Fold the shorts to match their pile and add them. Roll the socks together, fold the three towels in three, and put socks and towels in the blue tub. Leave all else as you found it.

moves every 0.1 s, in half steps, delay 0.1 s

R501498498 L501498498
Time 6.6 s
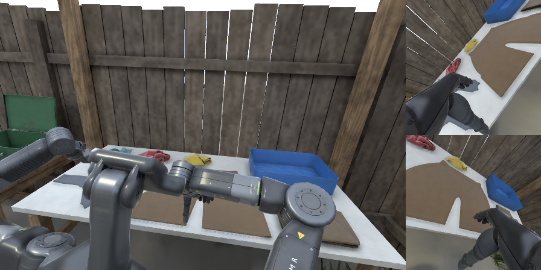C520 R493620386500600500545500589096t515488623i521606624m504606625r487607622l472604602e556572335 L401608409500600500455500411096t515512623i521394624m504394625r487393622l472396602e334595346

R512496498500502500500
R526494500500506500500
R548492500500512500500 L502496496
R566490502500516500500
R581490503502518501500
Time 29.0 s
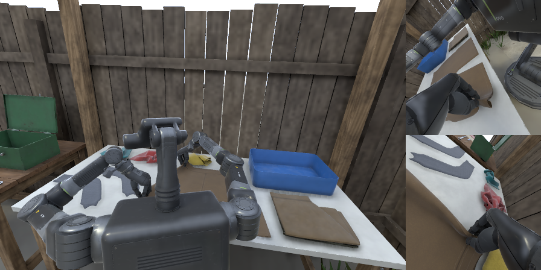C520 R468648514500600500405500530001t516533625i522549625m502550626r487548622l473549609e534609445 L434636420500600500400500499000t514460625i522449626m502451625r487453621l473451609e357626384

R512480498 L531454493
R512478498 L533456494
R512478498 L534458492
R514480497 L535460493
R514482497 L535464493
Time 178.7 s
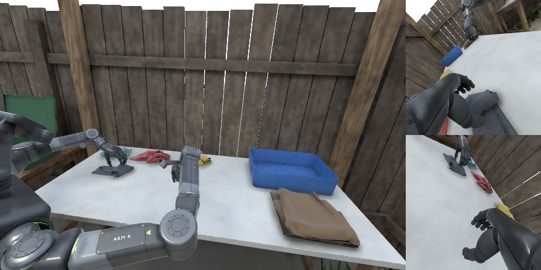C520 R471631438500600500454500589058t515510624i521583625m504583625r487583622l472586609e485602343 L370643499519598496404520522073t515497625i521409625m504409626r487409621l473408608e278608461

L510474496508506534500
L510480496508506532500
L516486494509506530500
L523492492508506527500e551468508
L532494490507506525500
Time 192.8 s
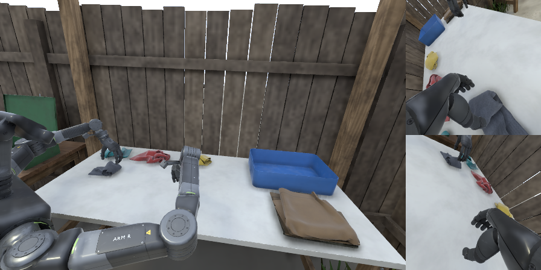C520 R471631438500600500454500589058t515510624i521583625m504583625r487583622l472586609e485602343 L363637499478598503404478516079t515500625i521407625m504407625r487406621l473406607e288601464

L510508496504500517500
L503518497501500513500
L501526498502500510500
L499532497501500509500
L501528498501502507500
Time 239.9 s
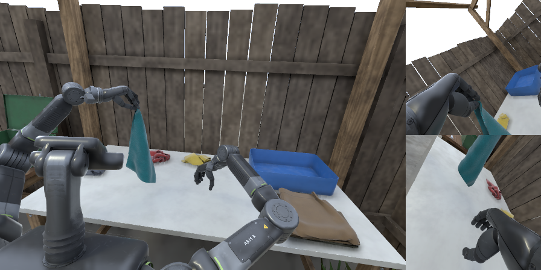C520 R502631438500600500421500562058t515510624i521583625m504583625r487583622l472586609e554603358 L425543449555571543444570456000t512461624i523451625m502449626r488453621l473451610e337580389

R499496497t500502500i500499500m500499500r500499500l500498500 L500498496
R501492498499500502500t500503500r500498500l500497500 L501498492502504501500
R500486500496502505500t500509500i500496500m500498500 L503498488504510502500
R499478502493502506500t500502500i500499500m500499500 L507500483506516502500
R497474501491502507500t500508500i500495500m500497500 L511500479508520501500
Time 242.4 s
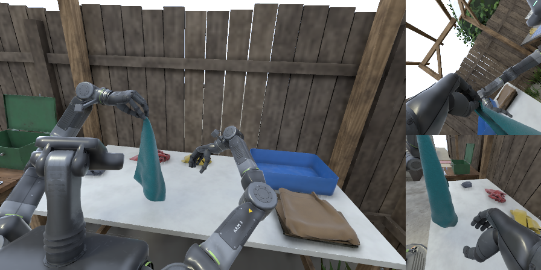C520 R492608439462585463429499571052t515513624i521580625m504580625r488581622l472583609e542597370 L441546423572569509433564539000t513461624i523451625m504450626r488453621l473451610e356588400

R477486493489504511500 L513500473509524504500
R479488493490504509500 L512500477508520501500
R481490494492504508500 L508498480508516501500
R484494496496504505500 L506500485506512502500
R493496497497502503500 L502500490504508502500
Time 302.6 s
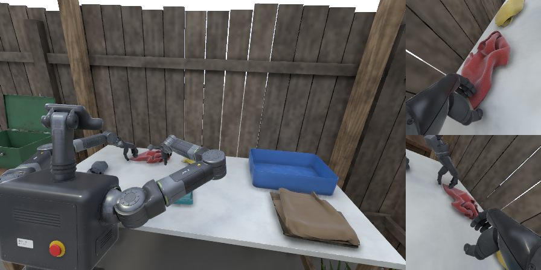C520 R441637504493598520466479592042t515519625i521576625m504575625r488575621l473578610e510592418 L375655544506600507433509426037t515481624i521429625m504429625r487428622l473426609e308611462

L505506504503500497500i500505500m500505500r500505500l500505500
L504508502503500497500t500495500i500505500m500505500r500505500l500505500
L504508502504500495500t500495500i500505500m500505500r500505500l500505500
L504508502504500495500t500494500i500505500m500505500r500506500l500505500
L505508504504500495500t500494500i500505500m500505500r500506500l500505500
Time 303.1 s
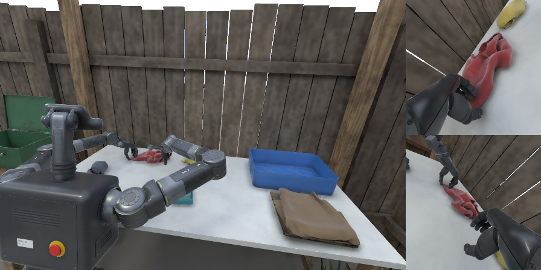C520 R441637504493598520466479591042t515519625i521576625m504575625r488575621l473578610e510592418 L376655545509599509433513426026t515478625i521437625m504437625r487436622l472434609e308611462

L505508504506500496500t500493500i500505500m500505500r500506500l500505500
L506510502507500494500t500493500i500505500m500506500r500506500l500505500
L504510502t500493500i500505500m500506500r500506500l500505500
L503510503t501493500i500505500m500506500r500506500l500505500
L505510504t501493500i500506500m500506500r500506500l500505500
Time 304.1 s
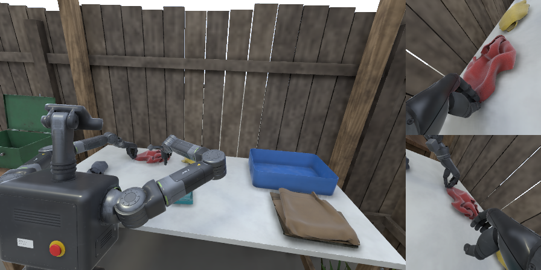C520 R442637504493598520466479592042t515519625i521576625m504575625r488575621l473578610e510592418 L378655547512598513434517427000t516465625i521452625m503450626r487453622l472450610e309613462

Lt500488496i499504499m501506498
Lt501480492i499510496m501508496
Lt502475489i499513494m501509495
Lt502477490
hold
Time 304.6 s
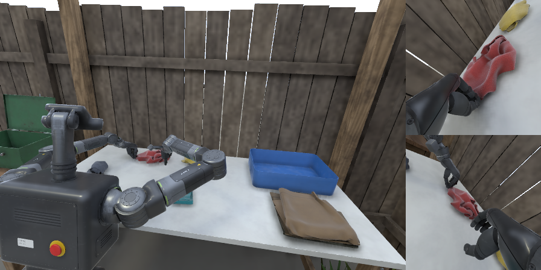C520 R442637504493598520466479592042t515519625i521576625m504575625r488575621l473578610e511592417 L379655548512598513434518427000t515459624i524456623m504452625r487453622l472451609e309613462

Lt503479491i496508496
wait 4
L499500497
L499494497e504492502
L501484498e506486502
L503474499
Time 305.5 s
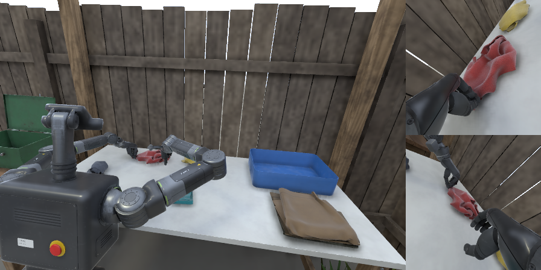C520 R442637504493598520466479592042t515519625i521576625m504575625r488575621l473578610e511592417 L378655547512598513434517427000t513458623i522455624m505453625r487453622l472451609e309611462

L504468500
L504468500
L504472500
L503480499
hold
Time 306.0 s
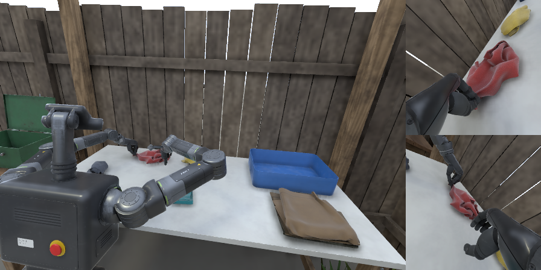C520 R442637504493598520466479591042t515519625i521576625m504575625r488575621l473578610e511592417 L380648548512598513434517427000t513458623i522455624m505453625r487453622l472451609e310608462

hold
hold
L501490498500502500500
L504482500503502499500
L508472501503504497500
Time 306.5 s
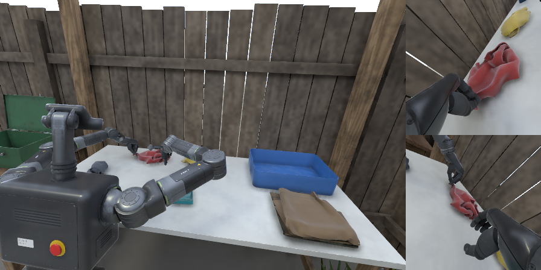C520 R442637504493598520466479592042t515519625i521576625m504575625r488575621l473578610e511592417 L380646548512598513433518428000t513458623i522455624m505453625r487453622l472451609e311608462

L509468499503504497500
L511462500503504497500
L511460500503506497500
L513458501503506497500
L511458500503506497500
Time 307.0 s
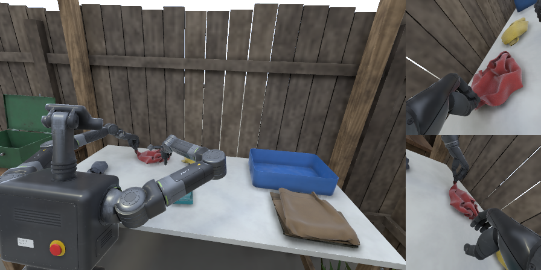C520 R442637504493598520466479592042t515519625i521576625m504575625r488575621l473578610e511592417 L383638549515598515431521431000t513458623i522455624m505453625r487453622l472451609e312606463

L511460500
L511462500502504496500
L509470499502504496500
L505478498
hold
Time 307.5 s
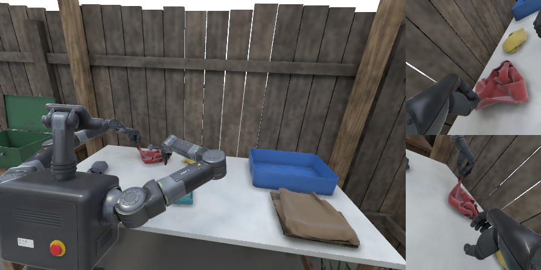C520 R442637504493598520466479592042t515519625i521576625m504575625r488575621l473578610e511592417 L386630549518597516429524434000t513458623i522455624m505453625r487453622l472451609e316603464

hold
L498498499
hold
hold
L500496496502502501500
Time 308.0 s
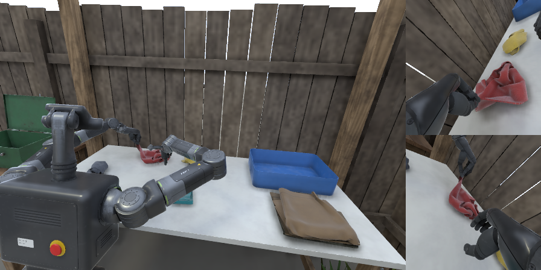C520 R442637504493598520466479592042t515519625i521576625m504575625r488575621l473578610e511592417 L386629550518597516429524434000t513458623i522455624m505453625r487453622l472451609e316603464

R501496498t500495500i500505501m500505500r500506500l500505500 L502490496503502499500
R504494495499498502500 L505480498503502497500e504488500
R507492494497496503500i500504500 L511466500504502495500
R510490491496496505500r500501500 L516452498505504493500
R512488492495494507500 L520442498506504492500
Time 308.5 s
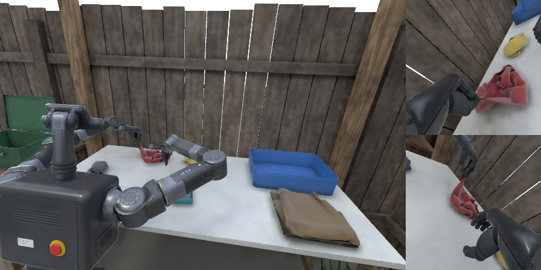C520 R443636503491598518464480591051t515514625i521580625m504580625r488581621l472582610e512592416 L388623550521596518428528436000t513458623i522455624m505453625r487453622l472451609e317600464

R516486492494494508500 L520436498508504490500
R516486492492494508500 L521432496508506490500
R515486489492494508500 L519432495508506490500
R513484490495492507500 L518430494508506490500
R513486490495492507500 L515432495508506490500
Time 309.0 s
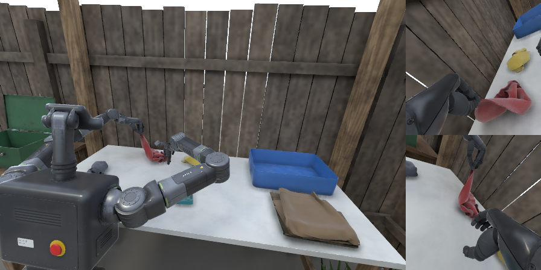C520 R447633501483598512460482590051t515514625i521581625m504580625r488581621l472582610e514593412 L394607550529593524428538442000t513458623i522455624m505453625r487453622l472451609e320595464

R512486492494494508500 L514432493508506490500
R512484492492494508500 L512432492508508490500
R510484491492494508500 L509428489511508489500e510476498
R508482492495494507500 L509428484511510489500e508476497
R507484494495494507500 L506428481511510489500e504478495
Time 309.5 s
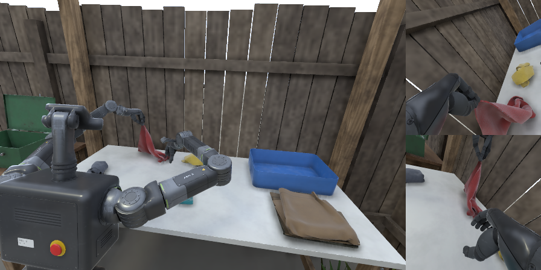C520 R449629499476597505456484589051t515514625i521581625m504580625r488581621l472582610e515594411 L398590548539588529428548450000t513458623i522455624m505453625r487453622l472451609e323590463

R505484493492492508500 L507428479511510489500
R502484494492492508500 L506428476511510489500
R500486496492494508500 L505430472511510489500
R500484496493494506500 L502434470511510489500t504487496i498503499m500501498r500496500l501496500
R498482495493494506500 L502436468511510489500
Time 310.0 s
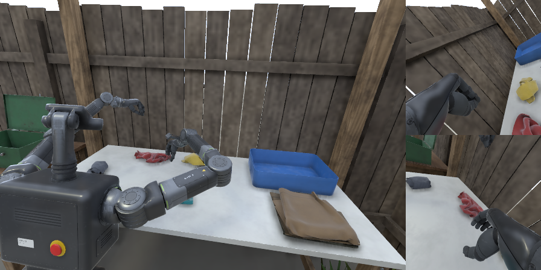C520 R450626498470595498452487587051t515514625i521581625m504580625r488581621l472582610e515595412 L400572543549581533429559462000t513457623i522454624m505452625r487453622l472450609e323586462

R498482495493494506500 L503440467511512489500t504486495i498504498l500497500
R497482497493494506500 L504444465509514493500t503490496i499505498
R499484497491494505500 L502446460510518496500t502496498i500503499m500501499
R498484495491494507500 L502446453510520498500t502501500i501501500m499500500
R498482495491494507500 L502446444509522499500
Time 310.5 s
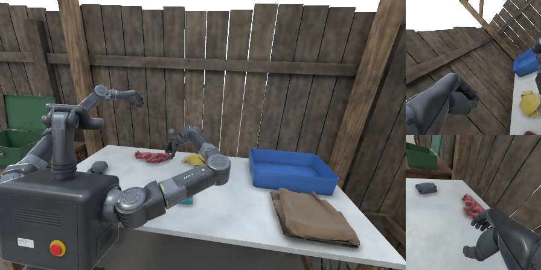C520 R450623498466593490448490585051t515514625i521581625m504580625r488581621l472582610e514595413 L401559535557575533428565475000t513456623i521450626m504450625r487450622l472447609e322583462

R498482495493494506500e491492511 L500446437507522499500e500476496
R499482497493494506500 L499452435507522499500t501500499e492480492
R499482497493494506500 L497458434509522499500
R497482497491494507500 L499468435509522499500
R497482497491494505500 L498478436509522499500
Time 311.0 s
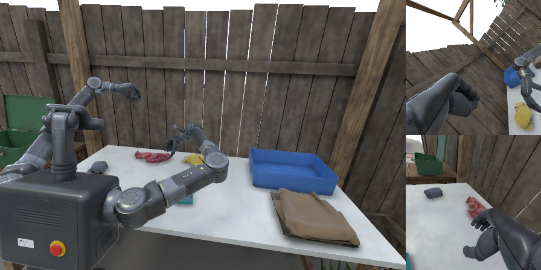C520 R450618496461590481444493583051t515514625i521581625m504580625r488581621l472582610e512594416 L402547518564572526426567496000t513459623i522450625m503450625r487450622l472447609e320579460

R499482497491494505500 L498488438509524499500m501501500
R497482497491494505500 L499494441508524501500m501501499
R497482497491494507500 L499498445508524501500
R497480497492494508500 L499498445510524502500
R499482497493494506500 L499498445510524502500
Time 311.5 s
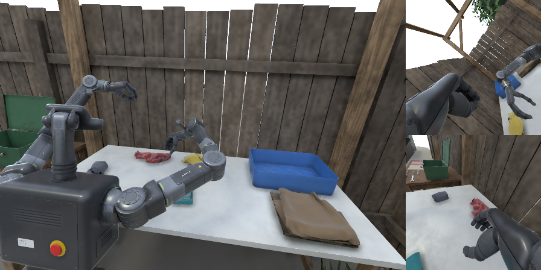C520 R450614496457586473440496580051t515514625i521581625m504580625r488581621l472582610e510594419 L402545505567571520426566514000t513459623i522451625m504450625r487450622l472447609e318581460

R497482497491494505500 L499498445510524502500e496504498
R497482497491494505500 L499498445511524500500
R497480497493494506500 L498498447511524500500t502498500
R496484498493494506500 L498500447510524502500
R496480498491494505500 L500500448510524502500
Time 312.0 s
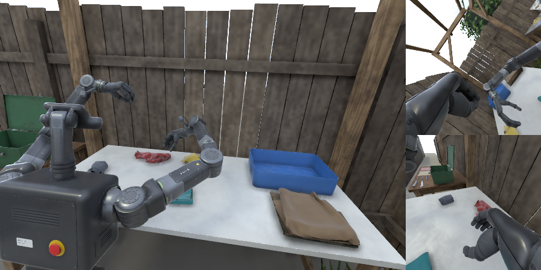C520 R449610495454582464436498577051t515514625i521581625m504580625r488581621l472582610e506593423 L403545490570571511431562537000t513459623i522450625m504450625r487450622l472447609e318583461

R496480498491494505500 L499498450510524502500
R496480498493494506500 L498498452508522501500
R496484498494496504500 L498496458508520501500
R496488498494496504500 L499498467506516500500
R496490498 L498498478504510502500
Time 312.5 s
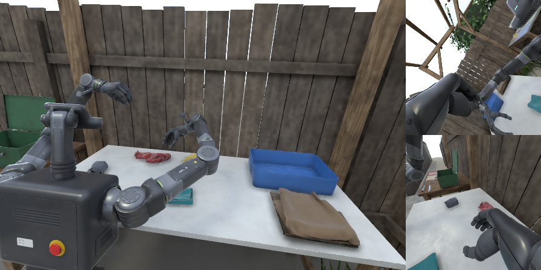C520 R449606495453577457433500574051t515514625i521581625m504580625r488581621l472582610e503592426 L403545479571571504439558554000t513459623i522450625m504450625r487450622l472447609e320584461

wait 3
R499498497
hold
hold
R497496497
hold
hold
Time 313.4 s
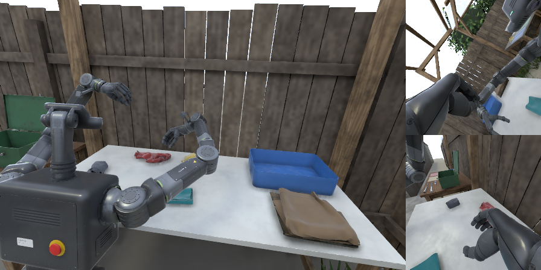C520 R449605495453577457432500574051t515514625i521581625m504580625r488581621l472582610e503592426 L403545478570571503439557555000t513459623i522450625m504450625r487450622l472447609e320584461

R499498497
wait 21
R498498499503500499500 L492502508499494502500r500499500l500499500
R497500503503502497500 L490508520497488503500t501506501i500492501m500493501r500492501l499493501
R496504505507504494500 L484516532494482504500t501519502i502480502m500483502r500480501l498482502e477502497
R493506506508504492500 L481522540493478506500t501527501i501471500m500472501r500477500l500473500
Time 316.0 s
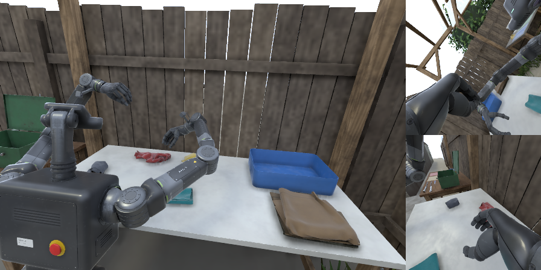C520 R449606496453577458433500574051t515514625i521581625m504580625r488581621l472582610e503592426 L402546480569572505436557552000t514459623i522450626m504449625r487448622l472445610e319584461

R495506507509504493500 L476528546492474508500t501522500i499476498m500480499r500478499
R495504507511504494500 L477530549492470510500m500487499
R495506507512504492500 L477536549490468509500m500494499l501495499
R497508507510506491500 L477538549492468510500
R494506508510506491500 L478542547492470510500
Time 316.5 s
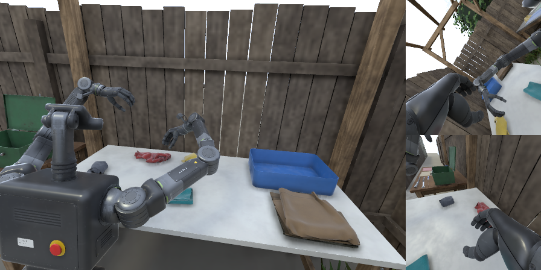C520 R448608498457583466435497576051t515514625i521581625m504580625r488581621l472582610e504592425 L397554493562577515423555531051t515486624i521420625m504421625r487420622l472418610e312586460

R494508508510506491500e502492494 L478542547492470510500
R494508508512504492500 L481544546490470509500
R497506507512506492500 L480546544490470509500e475508492
R495506507512506492500 L482550542488472512500e486502496
R494506508510506491500 L480550542488476514500e493498497
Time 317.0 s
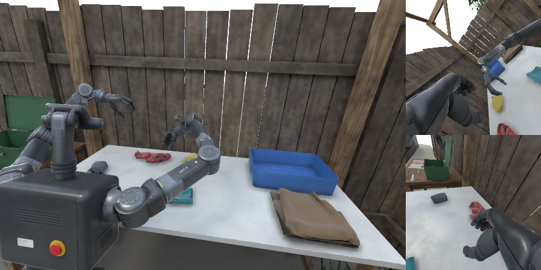C520 R447611501462590477439495579051t515514625i521581625m504580625r488581621l472582610e505590423 L391567507549584523413549502052t515487624i521420625m504419625r487419622l472417609e304588458

R496508509510504491500 L483554541485478515500
R496506509512504492500 L483556541485478515500
R495510507512506492500 L483562541484476517500
R495508507509506493500 L483562541485476515500
R494506508509504493500 L484566539485476515500
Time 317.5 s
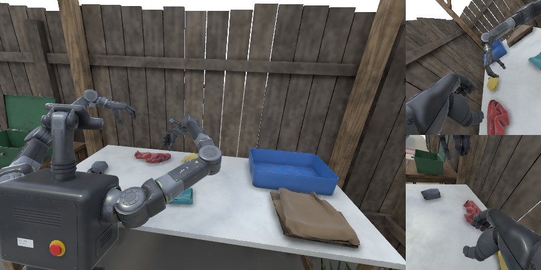C520 R446614504468594487442491581051t515514625i521581625m504580625r488581621l472582610e506590422 L386583517532593519409536478052t515487624i521420625m504419625r487419622l472417609e305589458

R494506508510504491500 L485570537485478515500
R494508508512506492500 L485572535484478517500
R495508507512506492500 L485572535485478515500e513506505
R495508507510504491500 L486572533485478515500
R495506507509504493500 L486568529488480514500
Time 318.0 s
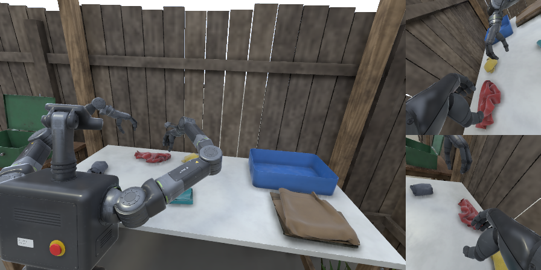C520 R446616507474597497445488583051t515514625i521581625m504580625r488581621l472582610e507589422 L382601527516598510412519457052t515487624i521420625m504419625r487419622l472417609e308591460

R496504505507504494500 L489556521491484511500
R498504504506504496500 L492542514494488508500
L495520507496494505500
hold
L499498497
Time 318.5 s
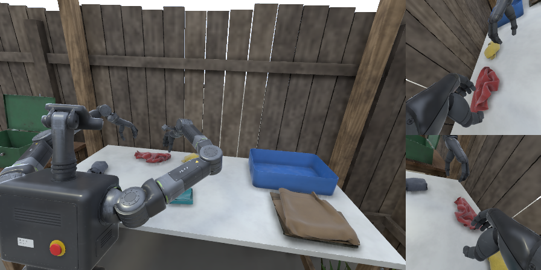C520 R445618509478597502447486584051t515514625i521581625m504580625r488581621l472582610e507589421 L380613531507600504416508446052t515487624i521420625m504419625r487419622l472417609e310593461

hold
hold
hold
L494498498500498500500 B500500498
L488498497 B500500496
L482498497500498500500 B500500493
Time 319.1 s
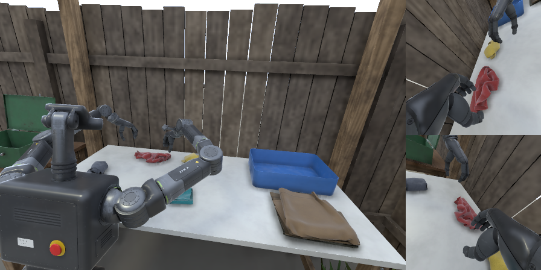C520 R446618509478597502447486584051t515514625i521581625m504580625r488581621l472582610e507589421 L380613531507600504416508446052t515487624i521420625m504419625r487419622l472417609e310593461

L476496494501496498500 B500500491
L472498495 B500500489
L467498495500494500500 B500500487
L465498496499494502500 B500500485
L458496496500492500500e469496487 B501500483
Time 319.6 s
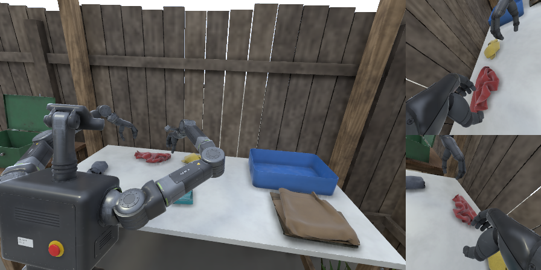C520 R452618506478597503451486586051t515514625i521581625m504580625r488581621l472582610e510589416 L380613531507600504416509446052t515487624i521420625m504419625r487419622l472417609e308594463

L455496494502492501500 B501500482
L450498494500492500500 B500500481
L448498494500492500500 B500500479
L445496492500492500500 B500500478
L445498492500492500500 B500500477
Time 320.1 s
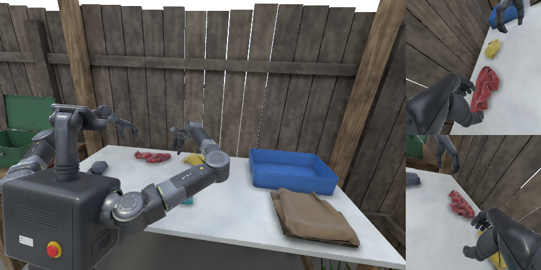C520 R463617501478597505457486589051t515514625i521581625m504580625r488581621l472582610e514589407 L380613531508600505416509446052t515487624i521420625m504419625r487419622l472417609e306595465

L442498493500490500500 B500500476
L440498494500490500500 B501500476
L438498494500490500500 B501501475
L440498494500490500500 B500501475
L440498492500490500500e461500479 B500500475
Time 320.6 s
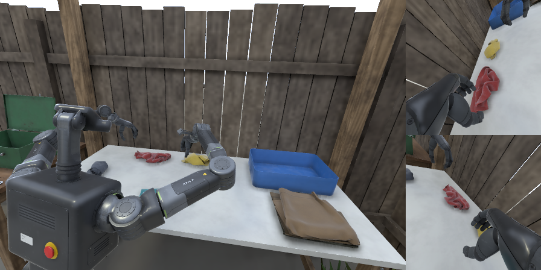C520 R475618495478597507465486593051t515514625i521581625m504580625r488581621l472582610e517589396 L380613532508600505416509447052t515487624i521420625m504419625r487419622l472417609e304597467

L438496492500490500500e458498476 B500500475
L442496493500490500500 B500500476
L444498494499490502500 B500500477
L446498495499490502500 B501500478
L448498494500492500500 B501500479
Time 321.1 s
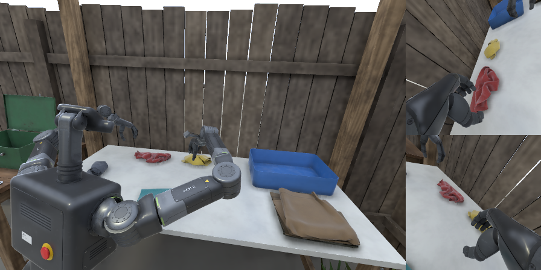C520 R486618486479597509473486595051t515514625i521581625m504580625r488581621l472582610e520589385 L380613531507600505416509446052t515487624i521420625m504419625r487419622l472417609e303597469

L452498495500492500500 B500500480
L455496494500494500500 B500500481
L459496494500494500500 B500500483
L463498495500494500500 B500500485
L469500496500494500500 B500500487
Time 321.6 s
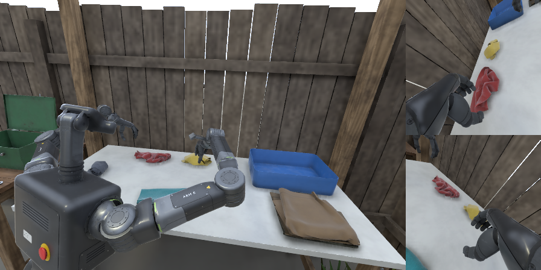C520 R494617480480597510480486597051t515514625i521581625m504580625r488581621l472582610e521589376 L380613531508600505416509447052t515487624i521420625m504419625r487419622l472417609e303599471

L474496496500496500500 B501500489
L478498495500496500500 B501500491
L484498498 B500500493
L488498497500498500500 B500500495
hold
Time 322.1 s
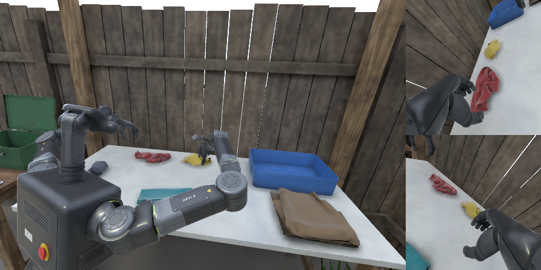C520 R498618477480597511483486597051t515514625i521581625m504580625r488581621l472582610e522589372 L381613532508600505416509447052t515487624i521420625m504419625r487419622l472417609e303599471

hold
hold
L499500513500498500500t500498500r500501500l500501500
L499502528500494500500t500499500i500501500m500501500
L500508546500490500500
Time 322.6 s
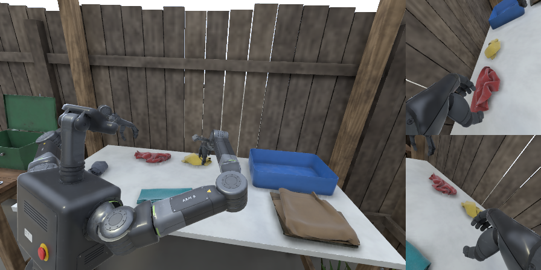C520 R498618477480597511483486597051t515514625i521581625m504580625r488581621l472582610e522589372 L380613533508600505416509446052t515486624i521420625m504419625r487420622l472418609e303599471

L502514557499488502500
L503522566499486502500
L502526568499484502500
L503530566501482503500
L502532562502482501500
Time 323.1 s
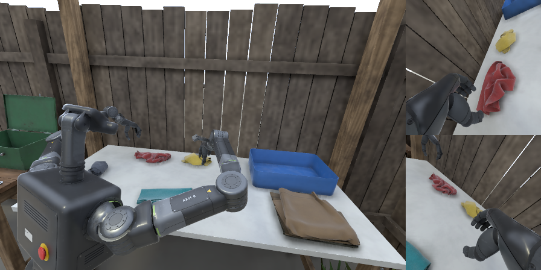C520 R498618477480597511483486597051t515514625i521581625m504580625r488581621l472582610e522589372 L381619551506600504424507435051t515486624i521421625m504420625r487420622l472418609e314600477

L505536556502484501500
L506538554501484503500
L507544551499486502500
L508548549499486502500e546506515
L506552542499486502500
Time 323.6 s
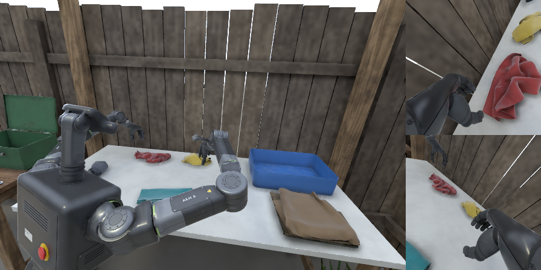C520 R498618477480597511483486597051t515514625i521581625m504580625r488581621l472582610e522589372 L382631565504600504433505426051t515486624i521421625m504420625r487420622l472418609e324602481

L505550535499488502500
L503544525499490502500
L503532519
L501516507502496501500
hold
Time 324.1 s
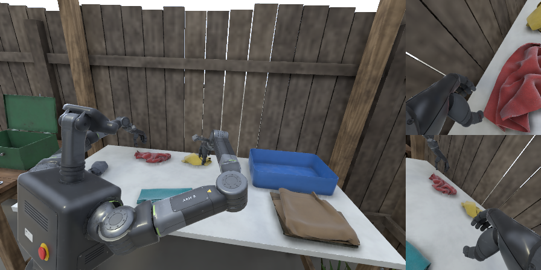C520 R498618477480597511483486597051t515514625i521581625m504580625r488581621l472582610e522589372 L383641572503600503439504421051t515486624i521421625m504420625r487420622l472418609e330604483

hold
hold
L501498498
hold
hold
L502502496
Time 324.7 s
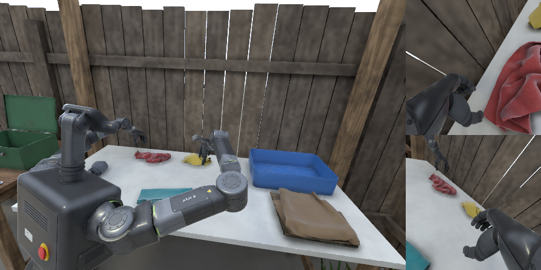C520 R498618477480597511483486597051t515514625i521581625m504580625r488581621l472582610e522589372 L383641572503600504439504421051t515486624i521421625m504420625r487420622l472418609e330605483

L503508497
L505516498
L508522497
L508528497
L505530498
